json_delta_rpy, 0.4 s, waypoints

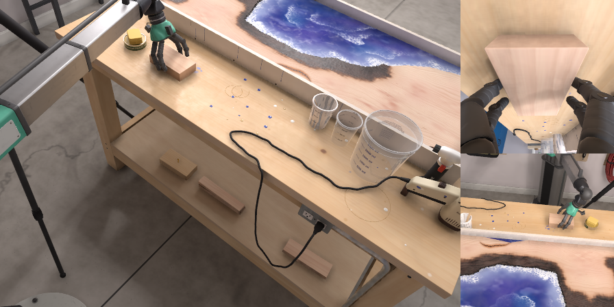R 618 771 951, 30 -30 -91, 71 71 0, 103, tips 19 -60 147, 18 59 147, -18 59 147, -18 -60 147. Camera 616 -393 1870, 14 60 -79, 99 -12 9

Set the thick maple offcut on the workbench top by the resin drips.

{"arm": {"position": {"x": 0.0, "y": -0.1, "z": 47.8}, "thumb": {"thumb_x": -0.1, "thumb_y": -0.8, "thumb_z": -0.1}, "index": {"index_x": 0.0, "index_y": -0.3, "index_z": 0.0}, "middle": {"middle_x": 0.0, "middle_y": 0.4, "middle_z": -0.1}, "ring": {"ring_x": 0.0, "ring_y": 0.3, "ring_z": 0.0}}}
